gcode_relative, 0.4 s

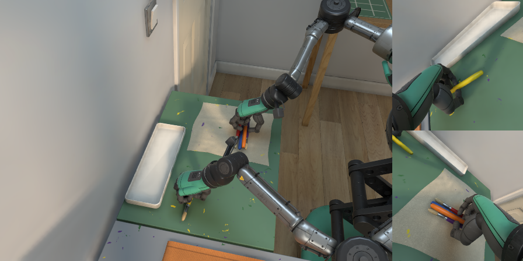R 543 -65 13, 0 1 -100, 100 0 0, 7, tips 18 31 106, 18 63 108, 7 43 74, -10 41 66, -21 40 59. L 654 227 -4, 0 0 -100, -100 3 0, 2, tips 17 -34 107, 18 -59 107, 6 -43 74, -10 -40 66, -22 -39 59. Base. Camera 521 812 834, 15 -71 -69, -97 -23 2

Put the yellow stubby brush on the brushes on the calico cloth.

T1 G91 G1 X0.0 Y-0.1 Z6.6 A0.0 B0.0 C0.0 S10.0
T1 M100 (thumb) 0.0 -3.5 0.0
T1 M100 (index) 0.1 3.1 0.1
T1 M100 (ring) 0.0 -1.0 0.2
T1 M100 (little) -0.5 -1.1 0.8
T2 G91 G1 X0.0 Y0.0 Z0.0 A0.0 B0.0 C0.0 S0.0
T2 M100 (thumb) 0.9 -3.2 -1.0
T2 M100 (index) 1.2 3.4 -1.1
T2 M100 (middle) 0.1 0.0 -5.1
T2 M100 (ring) 0.0 0.0 -5.2
T2 M100 (little) 1.1 0.1 -3.9
